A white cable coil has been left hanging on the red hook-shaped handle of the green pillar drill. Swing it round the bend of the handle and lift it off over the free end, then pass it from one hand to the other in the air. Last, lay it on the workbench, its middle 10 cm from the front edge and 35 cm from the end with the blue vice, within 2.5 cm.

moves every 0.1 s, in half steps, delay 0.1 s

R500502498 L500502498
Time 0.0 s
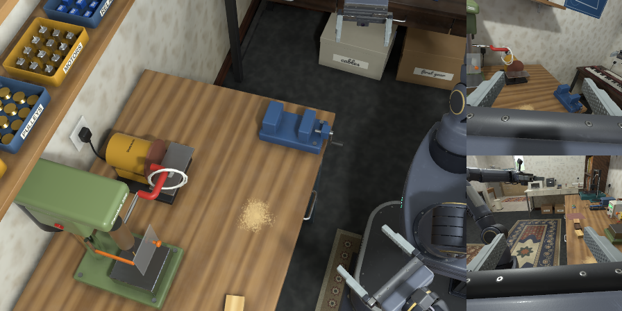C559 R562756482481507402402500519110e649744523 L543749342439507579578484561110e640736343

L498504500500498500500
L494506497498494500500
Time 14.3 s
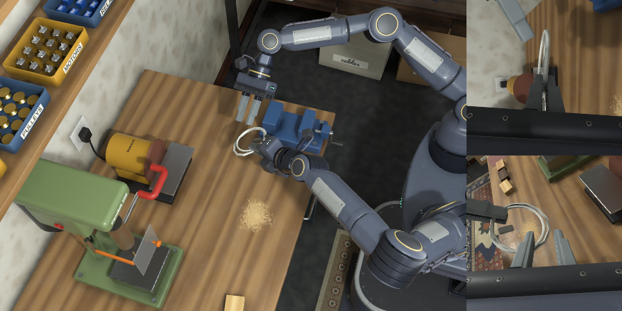C559 R483806458465558426422527557027e582771509 L489806438441553561545584471005e561753337

hold
R505500497 L502502500
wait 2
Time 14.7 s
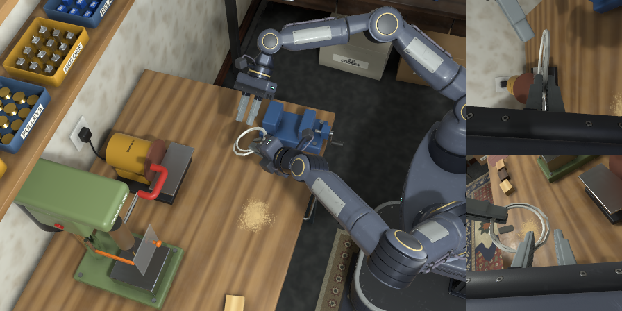C559 R483806458465558426422527557027e582771509 L489806438441553561545584471005e561754337

hold
R499504494
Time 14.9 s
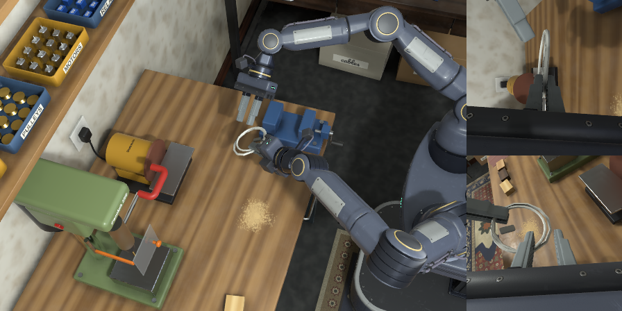C559 R483806458465558426422527557027e582771509 L489806438440553561545584471005e561754337

R496508487
R494514479
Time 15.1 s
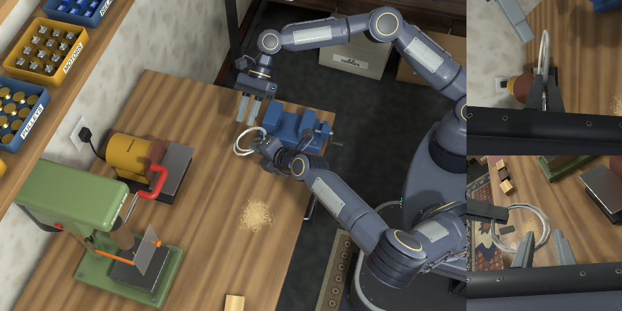C559 R483807457465558426422527557027e581771508 L489806438440553561545584471005e561754337

R490518474502500500500
R487520469
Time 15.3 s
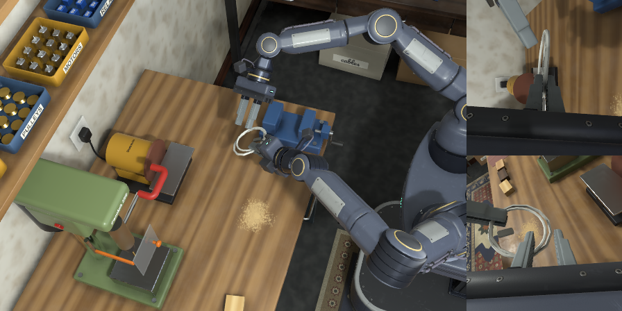C559 R482808455465558426422527557027e581772508 L489806438440553561545584471005e561754337

R487520469502500500500
R492516476
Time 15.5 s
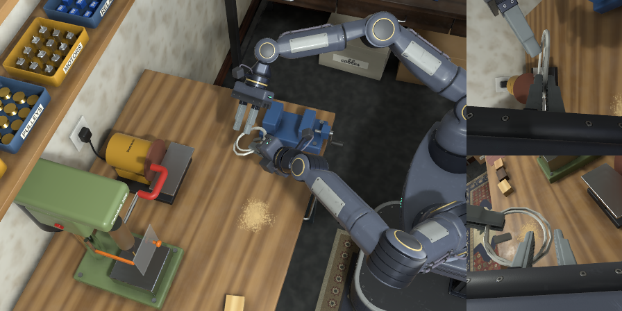C559 R480810451465558427422526557027e578773505 L489806438440553561545584471005e561754337

R495510485
R499506492 L504502499
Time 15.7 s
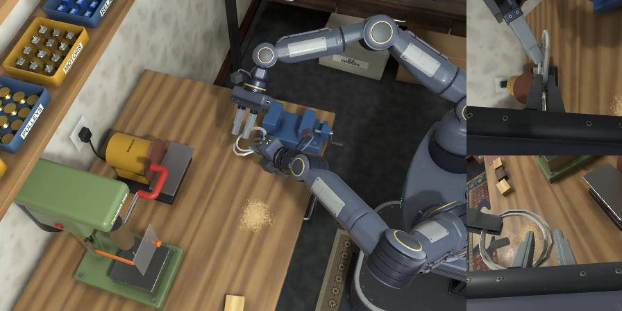C559 R479811450465558427422526557027e577774504 L489806438440553561545584471005e561753337

hold
hold
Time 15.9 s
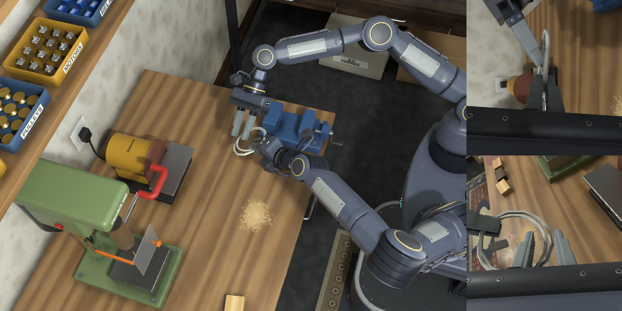C559 R479812449465558427422526558027e577774504 L489806438440553561545584471005e561753337

R502500500500500500473
hold
hold
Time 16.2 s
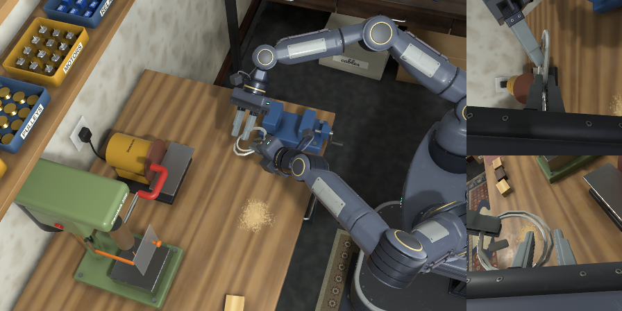C559 R479812450465558427422526558027e577774504 L489806438440553561545584471005e561753337

hold
hold
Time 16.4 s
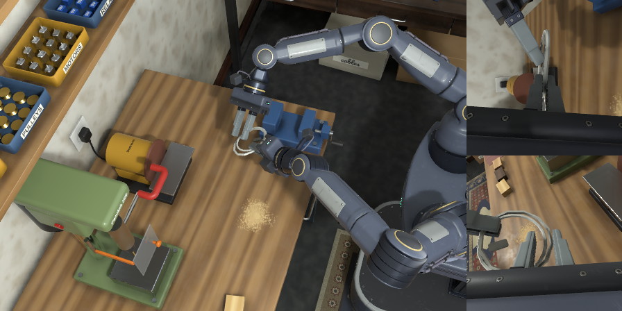C559 R479812450465558427422526557009e577774504 L489806438440553561545584471005e561753337

hold
hold
